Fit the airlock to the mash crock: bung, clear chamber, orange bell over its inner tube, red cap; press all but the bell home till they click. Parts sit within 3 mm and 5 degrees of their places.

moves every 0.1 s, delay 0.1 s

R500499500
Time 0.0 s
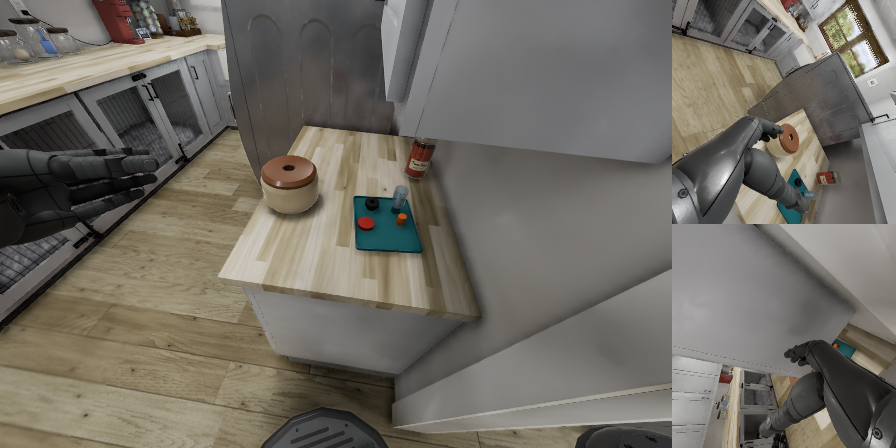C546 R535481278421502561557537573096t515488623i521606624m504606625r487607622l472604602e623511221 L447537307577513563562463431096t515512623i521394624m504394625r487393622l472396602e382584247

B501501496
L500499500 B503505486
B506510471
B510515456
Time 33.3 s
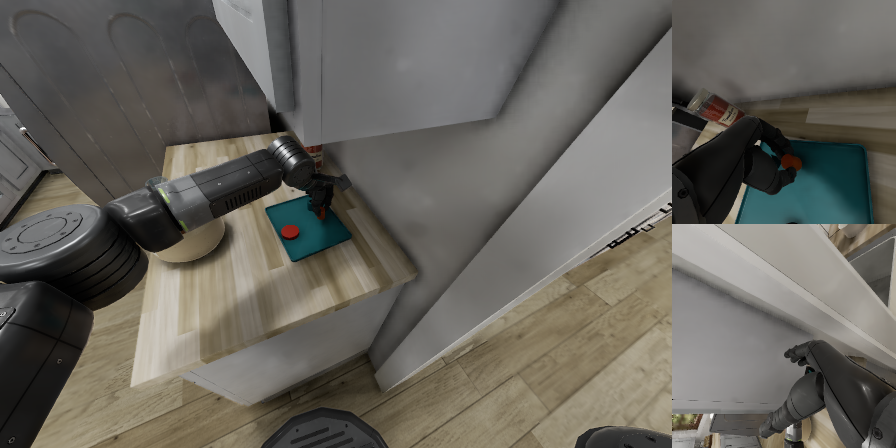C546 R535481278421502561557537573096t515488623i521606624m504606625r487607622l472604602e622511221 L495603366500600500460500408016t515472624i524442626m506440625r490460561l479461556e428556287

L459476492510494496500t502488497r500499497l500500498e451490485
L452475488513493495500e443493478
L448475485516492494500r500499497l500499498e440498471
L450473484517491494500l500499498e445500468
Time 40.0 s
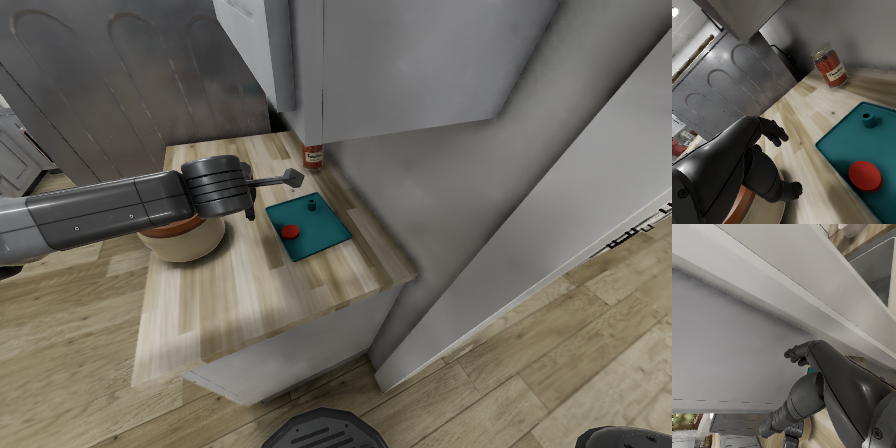C546 R535481278421502561557537573096t515488623i521606624m504606625r487607622l472604602e623511221 L459588349491597524532525409064t514493625i524414626m507414625r491460566l479461560e404549278

L536525505484495493500e539508521
L529526504486496494500
L523525503490497495500
L513522501495498497500
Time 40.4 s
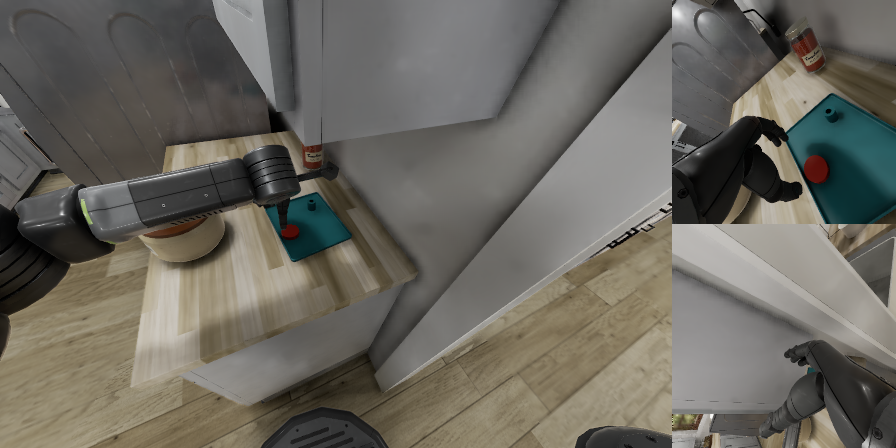C546 R535481278421502561557537573096t515488623i521606624m504606625r487607622l472604602e622511221 L473598350498600503540504408064t514493625i524414626m507414625r491460566l479461560e416553284

L506516500498499499500
L502508499
L500502499
hold
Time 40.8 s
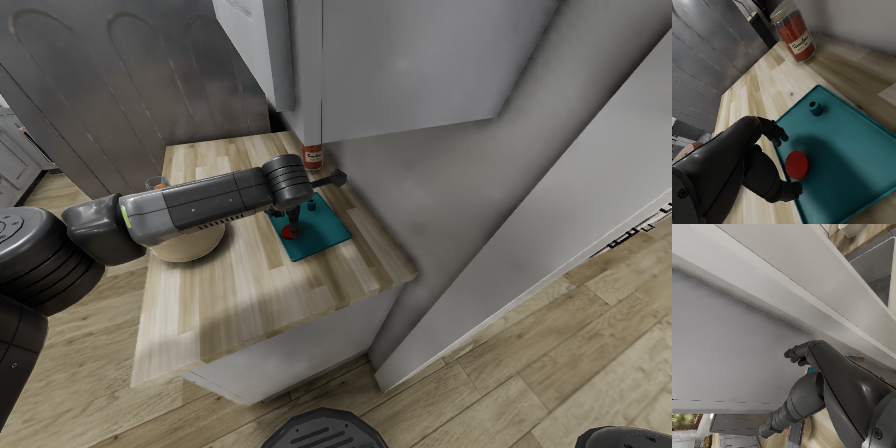C546 R535481278421502561557537573096t515488623i521606624m504606625r487607622l472604602e622511221 L476604350500600500541500409064t514493625i524414626m507414625r491460566l479461560e419556285

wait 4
L499498499
hold
hold
hold
L499504499
L499508499t501498500i500502500m500503500
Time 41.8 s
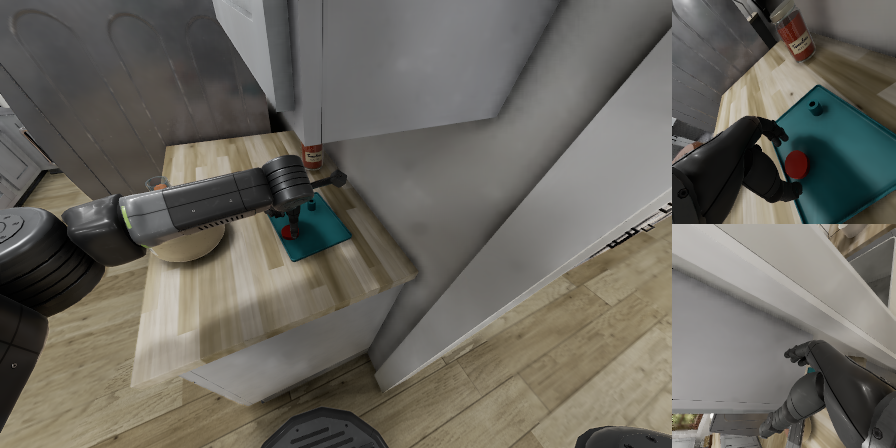C546 R535481278421502561557537573096t515488623i521606624m504606625r487607622l472604602e622511221 L476604350500600500541500409064t514493625i524414626m507414625r491460566l479461560e418556285

L499513499t501496500i500504500m500505500
L499513499i500504500m500505500
L499512499t500496500i500505500m500505500
L499509499t500496500i500505500m500505500
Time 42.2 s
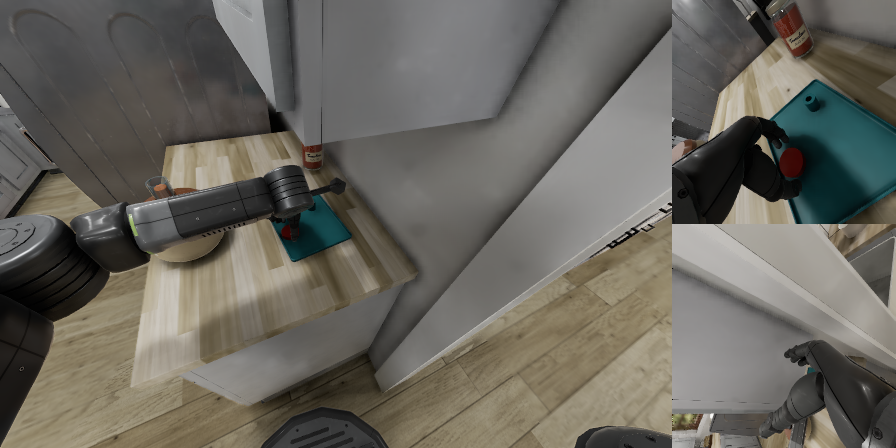C546 R535481278421502561557537573096t515488623i521606624m504606625r487607622l472604602e622511221 L476610350500600500541500409055t515489625i524418626m507419626r491460566l479461560e418559284

L499505499t500496500i500505500m500505500
L499502499t500496500i500505500m500506500
Lt500496500i500506500m500505500
Lt500496500i500506500m500506500
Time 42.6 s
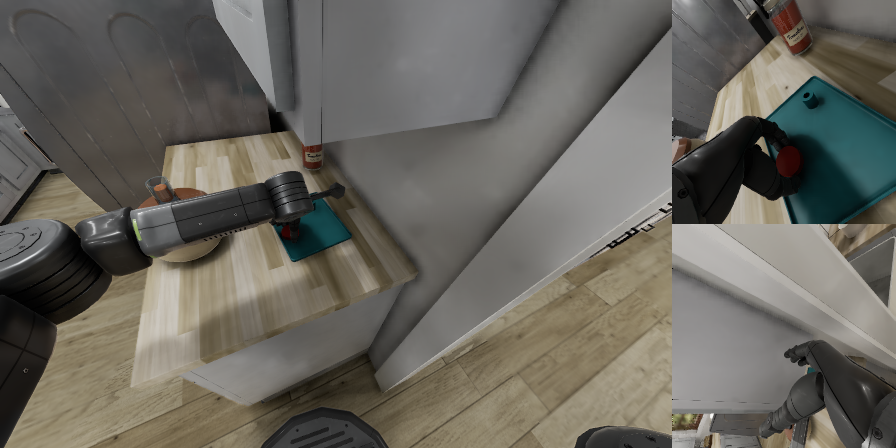C546 R535481278421502561557537573096t515488623i521606624m504606625r487607622l472604602e622511221 L476611350500600500541500409044t515485625i524425626m507426626r491460566l479461560e418560284

Lt500501500i500506500m500501500
Lt500497499i499502499m500502499
Lt500491499i499503499m500503499r500500499l500499499
Lt501484498i499504499m500506498r500500497l500500497
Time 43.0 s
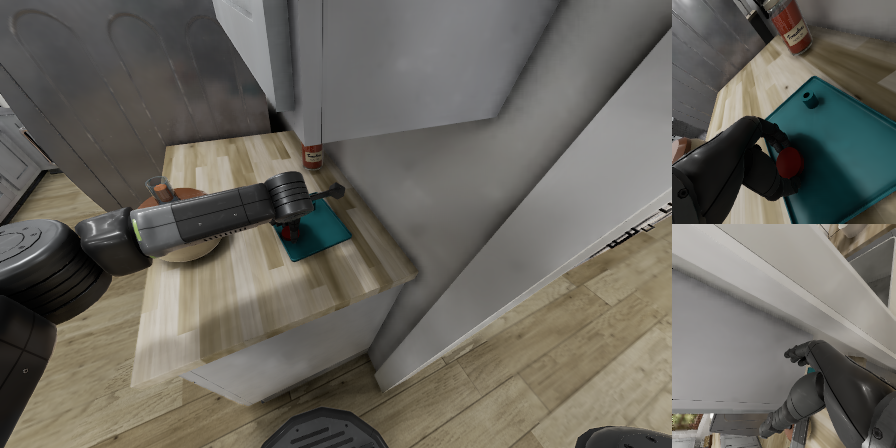C546 R535481278421502561557537573096t515488623i521606624m504606625r487607622l472604602e622511221 L476611350499600500541500409042t515485624i524428625m507428625r491460566l479461559e418560284

Lt501484498i499506499m499507498
Lt501484498i499508499m499508498r500500497l501500497
Lr499500497
L499495499l501499498
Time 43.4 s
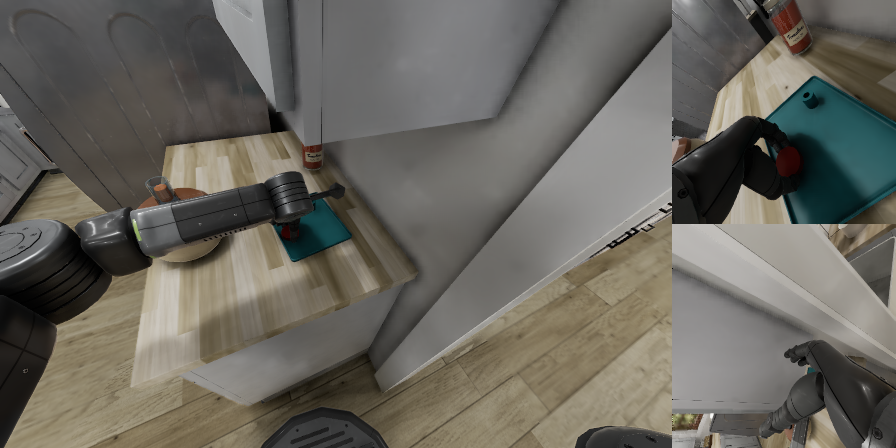C546 R535481278421502561557537573096t515488623i521606624m504606625r487607622l472604602e622511221 L476611350500600500541500409040t515483625i524428626m506428625r490460562l479461556e418560284

L499489499t501485497r500500497l500500498
L496479496502500500500e495487499
L492471491504500501500r500499497l500500498e489482497
L484464485508499503500e481479493
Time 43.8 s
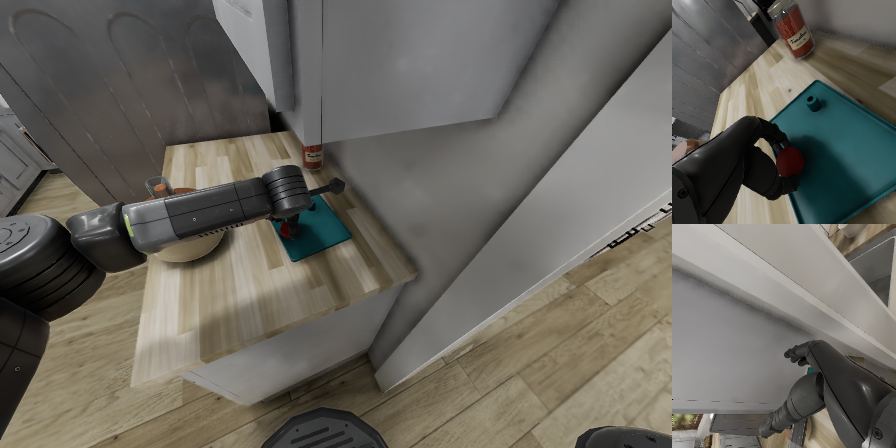C546 R535481278421502561557537573096t515488623i521606624m504606625r487607622l472604602e622511221 L474605349499600502541503409040t515483624i524428626m506428625r490460559l479461553e416556284

L477460480512499506500
L470458478516500507500r500499499l500499499
L465458478517500508500
L461459479515500507500e466479477
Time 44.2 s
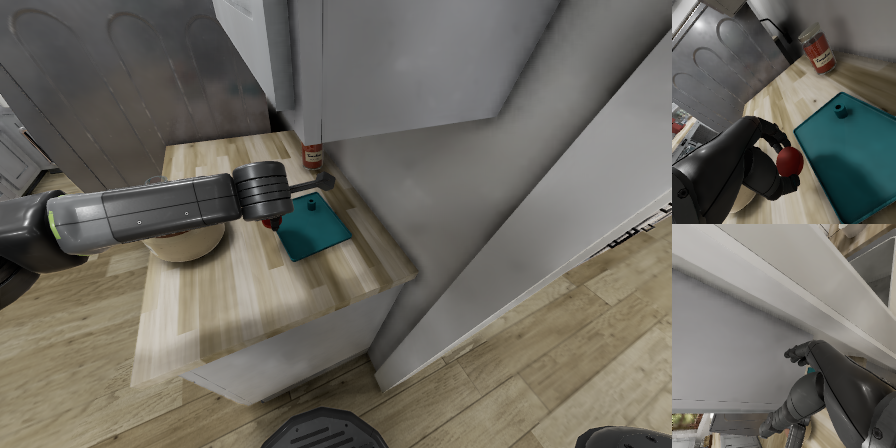C546 R535481278421502561557537573096t515488623i521606624m504606625r487607622l472604602e622511221 L464589342491597522540524411040t515483624i524428626m506428625r490459557l478460552e405548278

L458461482509499505500t500485498r499499499l500499499e466479474
L455462487e464482470
L452463492e466484468
L450464497495500498500e468487467
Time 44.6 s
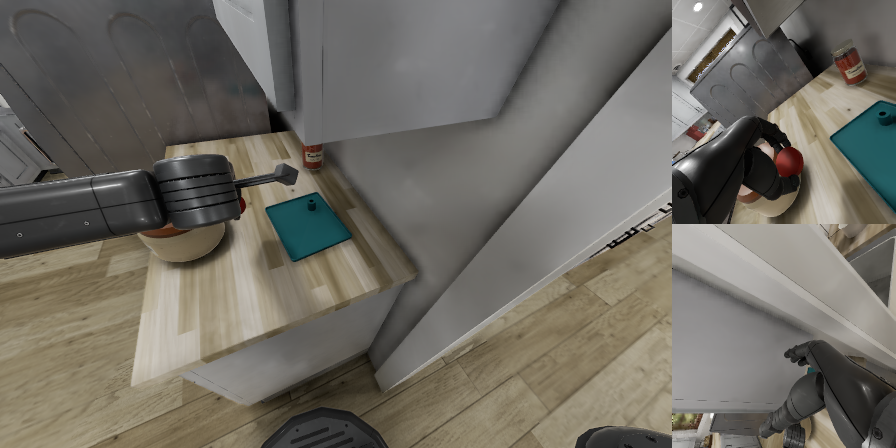C546 R535481278421502561557537573096t515488623i521606624m504606625r487607622l472604602e623511221 L447574337486595529540533414040t514483624i524428626m506428625r490458556l478459551e391541267

L449467501489500495500e475486470
L448470507484499492500
L447474512483499492500
L451483515485500493500
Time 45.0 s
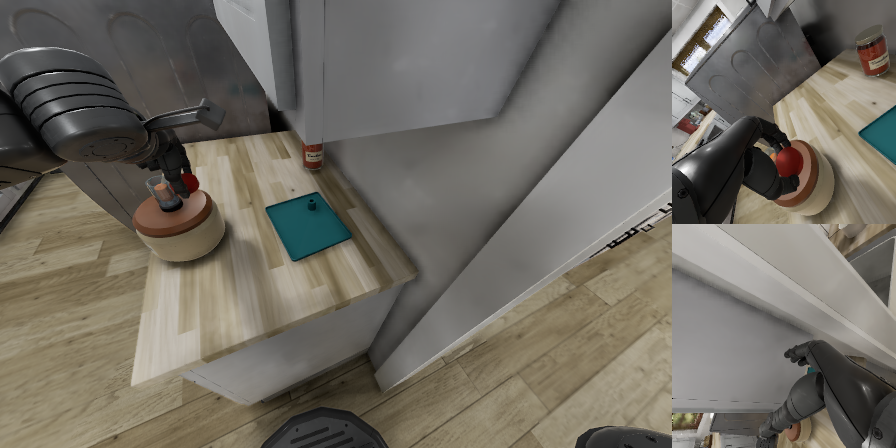C546 R535480278421502561557537573096t515488623i521606624m504606625r487607622l472604602e623511221 L427563339494599512542513410040t514483624i524428626m506428625r490458556l478459551e384537258

L458494516489500495500
L470503514493500497500
L483510509
L493510504499500499500
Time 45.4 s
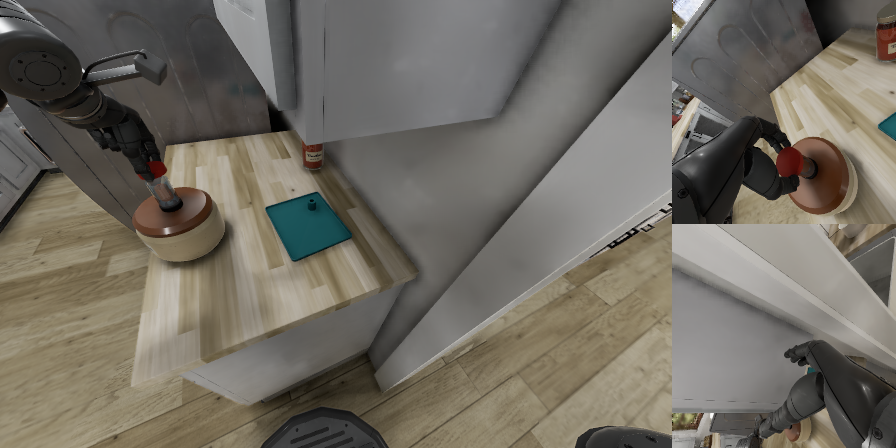C546 R535480278421502561557537573096t515488623i521606624m504606625r487607622l472604602e623511221 L415563344500600500542500409040t514483624i524428626m506428625r490458556l478459551e384538258

hold
hold
hold
L500499499
hold
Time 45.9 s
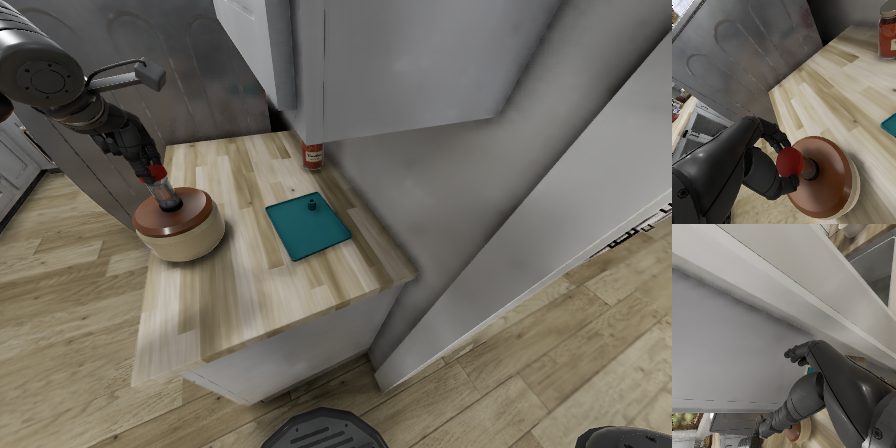C546 R535480278421502561557537573096t515488623i521606624m504606625r487607622l472604602e623511221 L414565344500600500542500409040t514483624i524428626m506428625r490458556l478459551e383539257

L500500499500500501500
L500501500500500502500
L501503500500500502500
L500505500
L500506499
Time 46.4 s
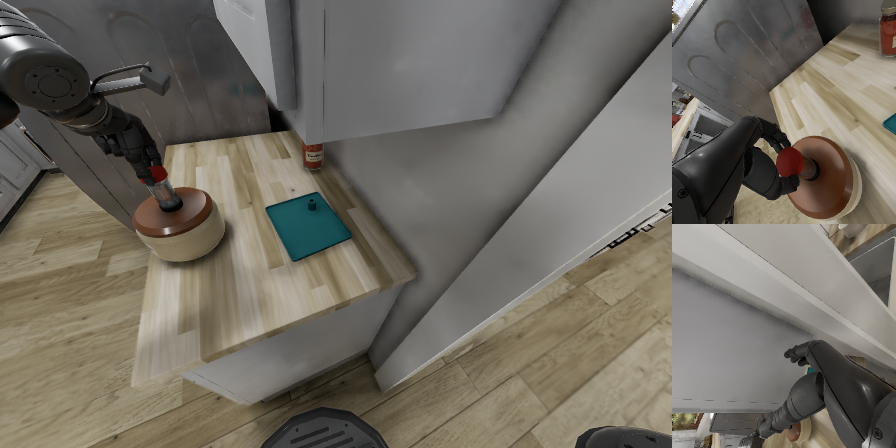C546 R535480278421502561557537573096t515488623i521606624m504606625r487607622l472604602e623511221 L415566344498600500542501409040t514483624i524428626m506428625r490458556l478459551e383539258

L499506499
L500505499
L500505500
L500504500t501492499i500504499m500504499
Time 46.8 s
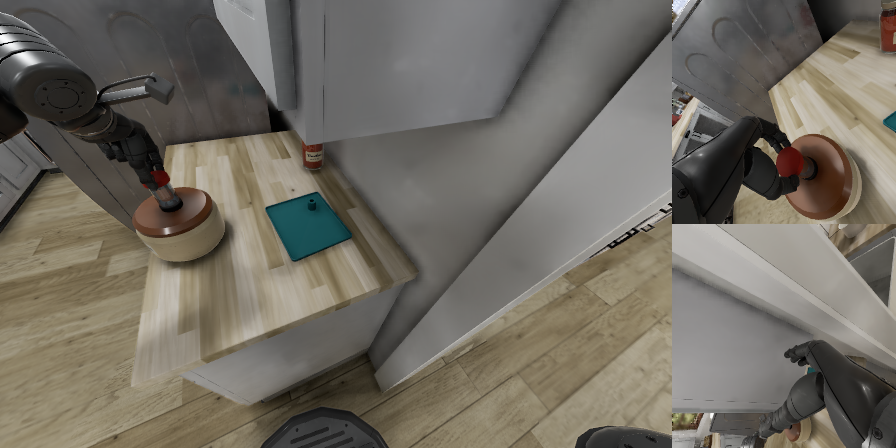C546 R535480278421502561557537573096t515488623i521606624m504606625r487607622l472604602e623511221 L414568344498600500542501409040t514483624i524428626m506428625r490458556l478459551e383540258

L500503500t500501500i500501500m500501500
Li500499500m500499500
Lt500501500i500498500m500498500
Lt500501500i500497500m500497500
L500498499t500502500i500497500m500497500
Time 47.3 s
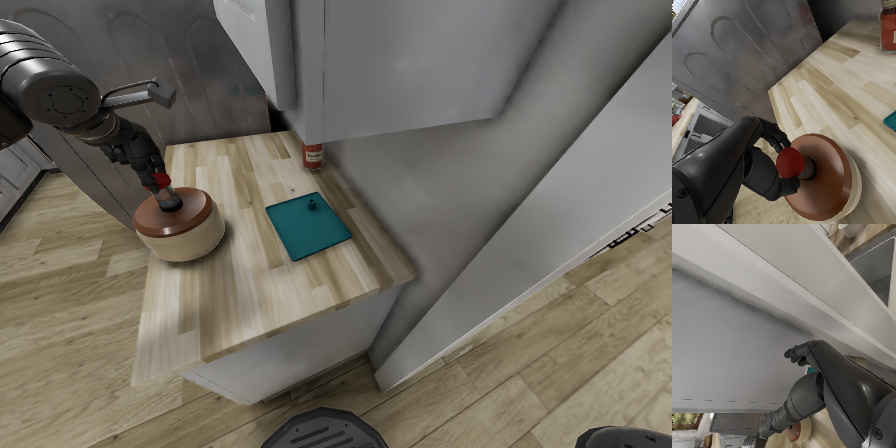C546 R535480278421502561557537573096t515488623i521606624m504606625r487607622l472604602e623511221 L414569344498600500542501409045t514486625i524426626m506426626r490458556l478459551e383541258

L500494499t500504500i500493500m500494500r500500503l500500502
L500488498t500502500i500495500r500501504l500501503
L503487493t501500500r501503504l501503504e501491499
L507491485500500499500r500501505l501502505e496494493
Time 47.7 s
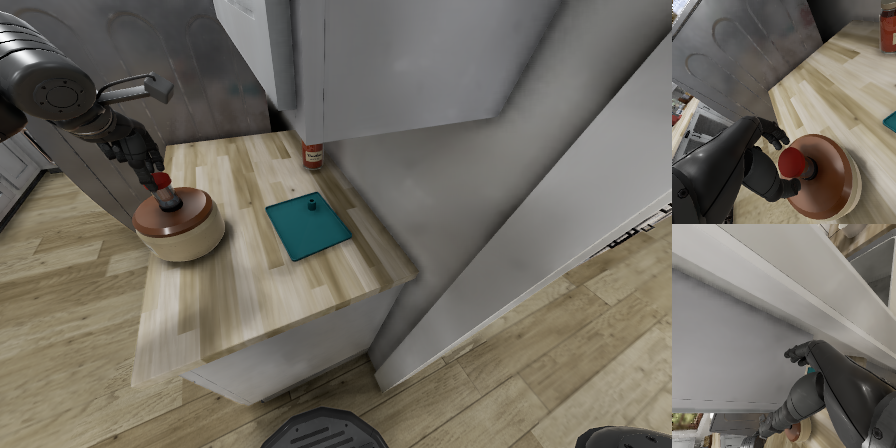C546 R535480278421502561557537573096t515488623i521606624m504606625r487607622l472604602e623511221 L415566343498600500542501409053t514488625i524420626m506420626r490459560l478460554e383539257

L509496480r500500504l500500503e494497491
L508499481t500499500r500499503l500499503e493499490
L505500487500500499500r500500502l501500502e496499494
L502500493r500500502
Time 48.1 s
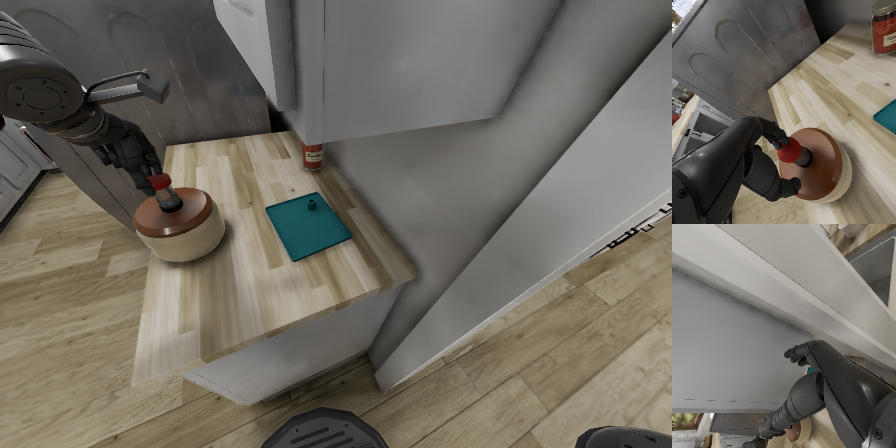C546 R535481278421502561557537573096t515488623i521606624m504606625r487607622l472604602e623511221 L418566337499600501542501409052t515487625i524420626m506420626r490459564l478460558e381538254

hold
Ll500500501
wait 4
L501500500
hold
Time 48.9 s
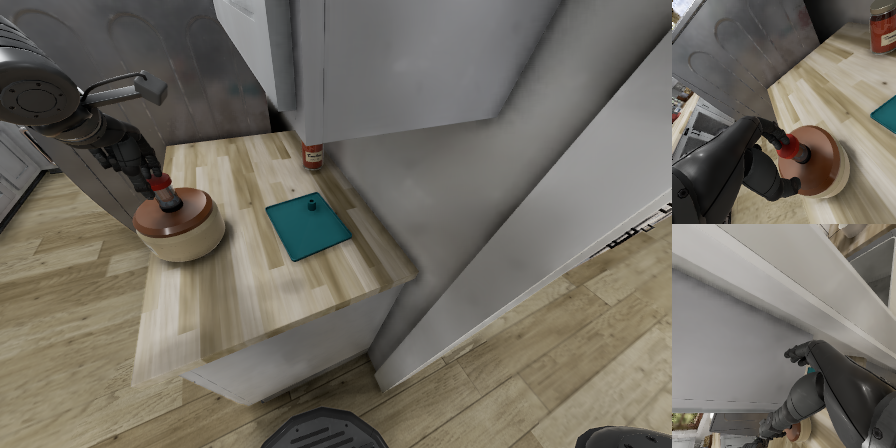C546 R535481278421502561557537573096t515488623i521606624m504606625r487607622l472604602e623511221 L418566336500600500542500409052t515487625i524420626m506420626r490459566l479461560e380538254

hold
L500499500
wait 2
L500502499
L500505499
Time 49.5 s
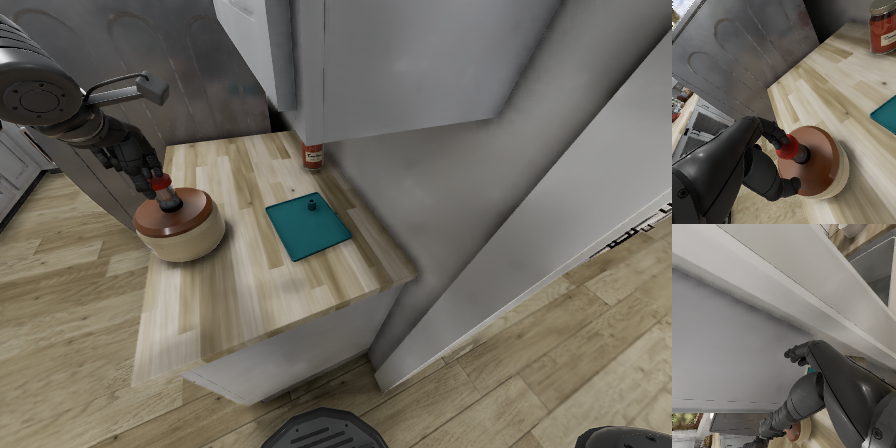C546 R535481278421502561557537573096t515488623i521606624m504606625r487607622l472604602e623511221 L418566337500600500542500409052t515487625i524420626m506420626r490459566l479461560e381539254

L500508499
L500511499m501500500
L499515500
L499519500
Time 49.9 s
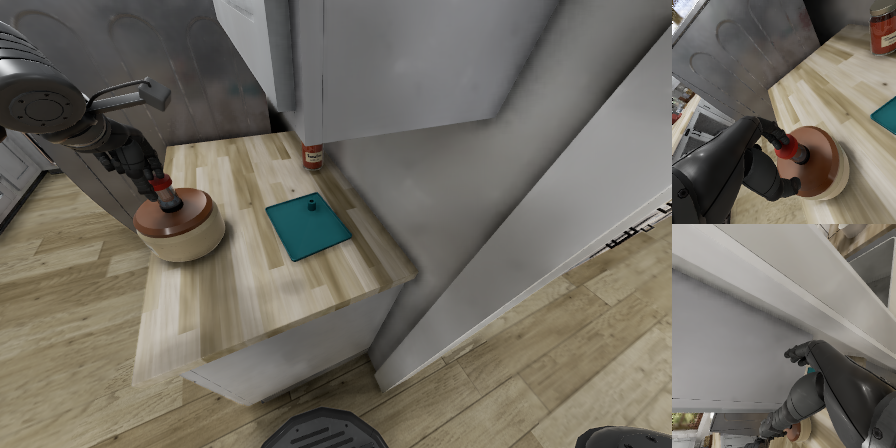C546 R535481278421502561557537573096t515488623i521606624m504606625r487607622l472604602e623511222 L418567337499600503542503409052t515487625i524420625m506420625r490459566l479461560e380540254

L499520500
L499522500m501499501
L499522500i499499500
Lm501498502
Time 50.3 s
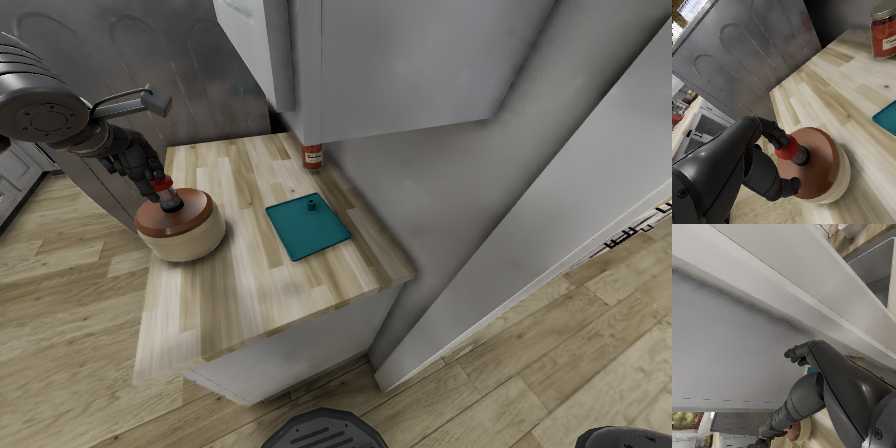C546 R535481278421502561557537573096t515488623i521606624m504606625r487607622l472604602e622511223 L418568338499600506542506410051t515487625i524421625m506421624r490459566l479461560e379541254

Li499498501
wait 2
L499517500i499497501m501497503
L499513500
L499508500
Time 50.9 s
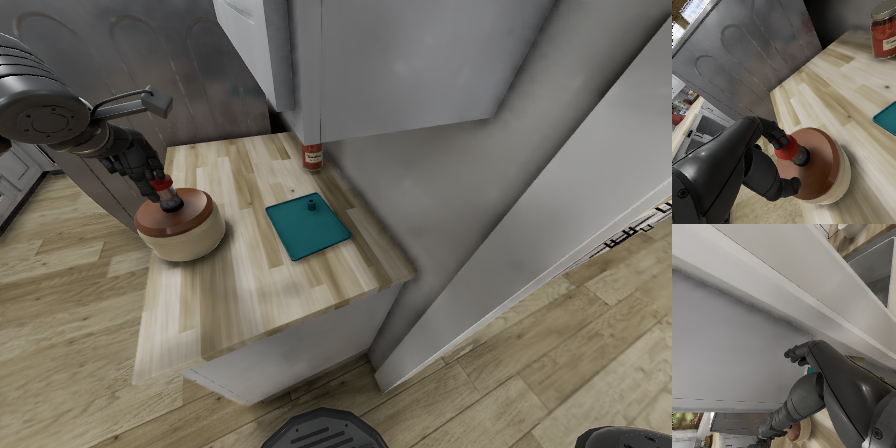C546 R535481278421502561557537573096t515488623i521606624m504606625r487607622l472604602e622511223 L418568338498600506542506410051t515487625i524421625m506421624r490459566l479461560e379541255

L499503500t500503500i499494501m502493503
L499497500t500505500i499490501m502490502
L500489499i500491500m502489502
L501478494501500500500i501498500m501490501
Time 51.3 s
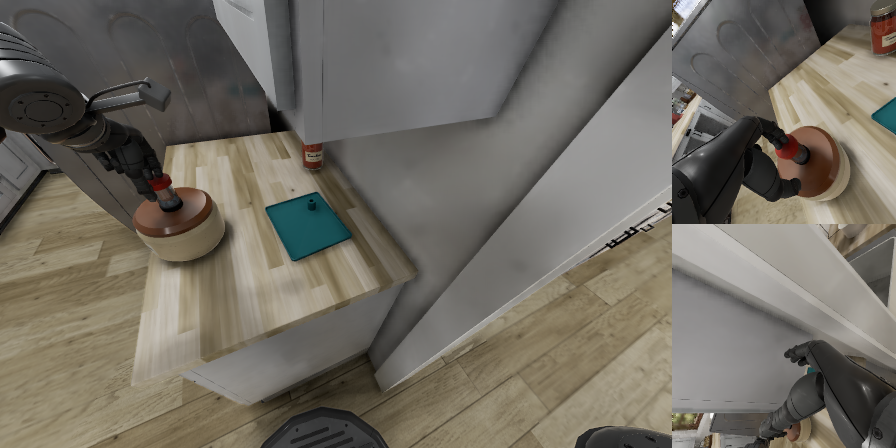C546 R535480278421502561557537573096t515488623i521606624m504606625r487607622l472604602e623511221 L418566337499600501542502409061t515490625i523413626m507415627r490459566l479461560e380539254

L504469486505500502500i501502499m499500499
L507471471511500505500i500503500m498504499e491488481
L510480458515500507500m499504499e486491472
L510488454515500507500i500501500
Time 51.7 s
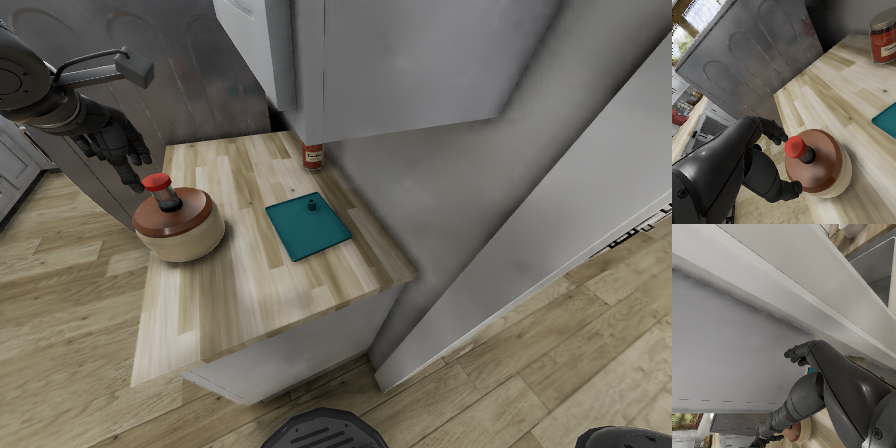C546 R535480278421502561557537573096t515488623i521606624m504606625r487607622l472604602e623511221 L420556330495599511542512410063t515492625i523414626m506413626r490459566l479461560e377535248

L509493459512500506500m500501499
L507496470508500504500
L505497480504500502500
L503498490
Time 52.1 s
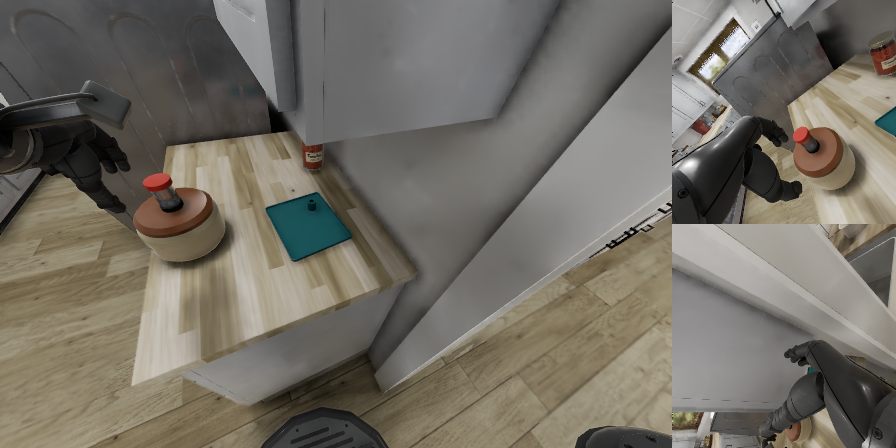C546 R535481278421502561557537573096t515488623i521606624m504606625r487607622l472604602e623511221 L423554316488596526541529413062t515492625i524415626m506415625r490459566l479461560e374535241

L501499497500500500500
L500501500
hold
hold
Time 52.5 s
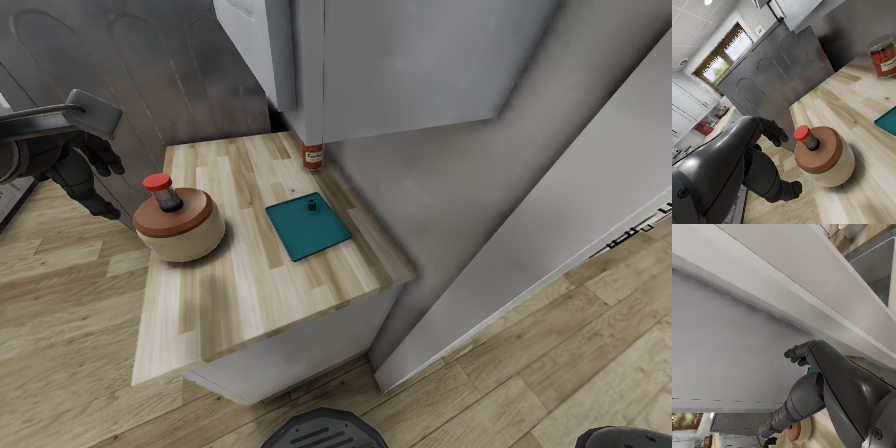C546 R535481278421502561557537573096t515488623i521606624m504606625r487607622l472604602e623511221 L423553314488596527541530414062t515492625i524415626m506415625r490459566l479461560e373535240

hold
hold
hold
L500500501
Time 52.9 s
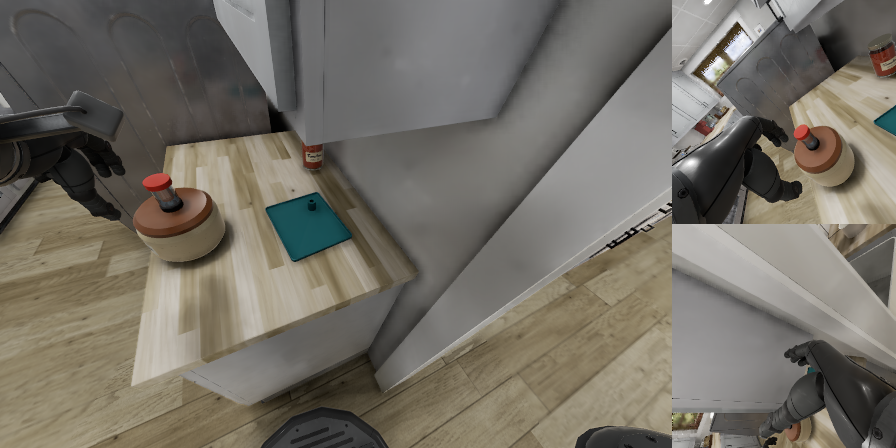C546 R535481278421502561557537573096t515488623i521606624m504606625r487607622l472604602e623511221 L423553314488596527541529414062t515492625i524415626m506415625r490459566l479461560e373535240

hold
hold
hold
hold
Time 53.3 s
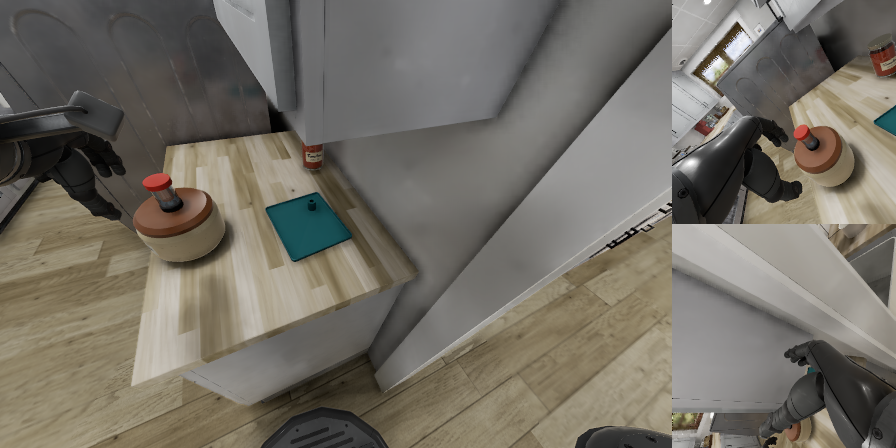C546 R535481278421502561557537573096t515488623i521606624m504606625r487607622l472604602e623511221 L423553315488596527541529413062t515492625i524415626m506415625r490459566l479461560e373535240

done
